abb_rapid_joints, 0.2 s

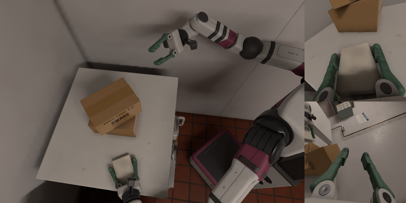R joints 91 -13 35 100 -61 61, 503 288 1179, -18 98 12, 57 0 82, 36. L joints -28 67 56 -3 58 -118, 323 607 867, 92 -25 -31, -27 -96 0, 91. Torso joints 678. Camera 141 561 1700, 38 -26 -89, -60 -80 -3
T_ROB_R: MoveAbsJ [91.4,-12.6,35.2,100.5,-61.3,60.8], vmax, fine, tool0;
T_ROB_R: g_MoveTo 35.8;
T_ROB_L: MoveAbsJ [-27.9,67.1,55.6,-2.5,58.4,-118.4], vmax, fine, tool0;
T_ROB_L: g_MoveTo 91.3;
Set_torso [677.6];

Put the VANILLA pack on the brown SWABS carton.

T_ROB_R: MoveAbsJ [90.9,-12.6,36.2,99.9,-61.3,61.5], vmax, fine, tool0;
T_ROB_L: MoveAbsJ [-29.5,68.2,57.6,-0.6,57.4,-119.0], vmax, fine, tool0;
T_ROB_L: g_MoveTo 83.6;
